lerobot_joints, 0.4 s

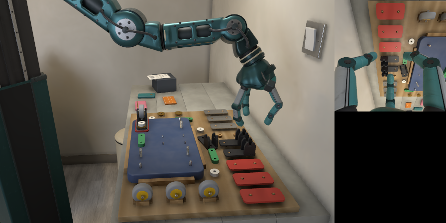R joints -32 45 51 -17 -59 -153, 599 291 991, 0 0 -100, -99 -15 0, 67, tips 0 -42 152, 36 21 152, -36 21 152. Torso joints 811. Base. Camera 825 -433 1323, -53 75 -40, 82 57 -1
{"j1.pos": -32.0, "j2.pos": 45.0, "j3.pos": 51.0, "j4.pos": -17.3, "j5.pos": -59.5, "j6.pos": -152.7, "grip.pos": 46, "thumb_x.pos": 0.0, "thumb_y.pos": -42.3, "thumb_z.pos": 152.2, "index_x.pos": 36.1, "index_y.pos": 20.8, "index_z.pos": 152.3, "middle_x.pos": -36.4, "middle_y.pos": 21.0, "middle_z.pos": 152.5, "t1.pos": 811.2, "forward.pos": 0.0, "left.pos": 0.0, "turn_left.pos": 0.0}

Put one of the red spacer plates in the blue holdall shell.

{"j1.pos": -32.0, "j2.pos": 44.6, "j3.pos": 50.6, "j4.pos": -17.4, "j5.pos": -58.7, "j6.pos": -152.4, "grip.pos": 46, "thumb_x.pos": 0.0, "thumb_y.pos": -42.6, "thumb_z.pos": 152.2, "index_x.pos": 36.2, "index_y.pos": 21.3, "index_z.pos": 152.3, "middle_x.pos": -36.5, "middle_y.pos": 21.4, "middle_z.pos": 152.5, "t1.pos": 811.2, "forward.pos": 0.0, "left.pos": 0.0, "turn_left.pos": 0.0}
